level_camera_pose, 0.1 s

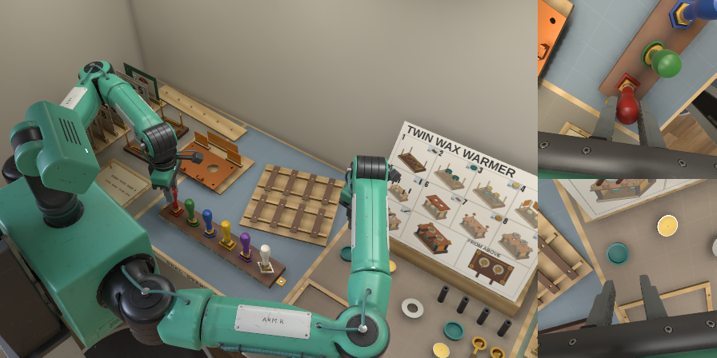R 216 1021 780, 0 100 0, 71 0 -71, 32. L -287 1066 943, 0 100 0, -19 0 -98, 25. Base. Camera 1166, -1 73 68, 100 1 0
R554755445500600500571500429032 L428767486500600500481500402025 B500500500

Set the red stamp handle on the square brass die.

L428767486501600500445501417015
